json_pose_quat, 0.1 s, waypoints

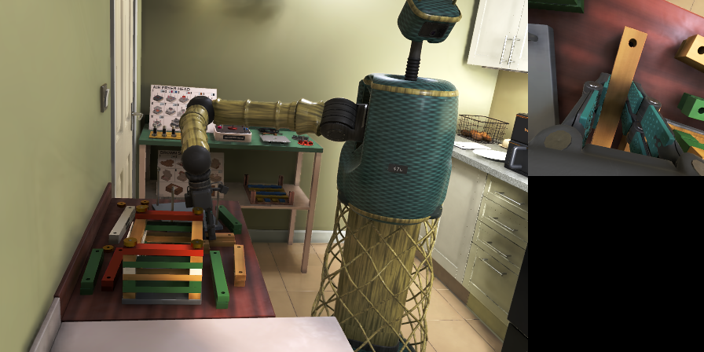R 510 -541 40, -8 16 -98, 90 43 0, 27. Base. Camera 1750 -95 626, -93 -21 -29, -25 97 9
{"arm": {"position": [0.510, -0.541, 0.040], "rotation": [0.074, -0.532, -0.842, -0.046], "gripper": 0.027}, "base": [0.000, 0.000, 0.000]}

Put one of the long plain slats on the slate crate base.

{"arm": {"position": [0.510, -0.541, 0.060], "gripper": 0.000}}
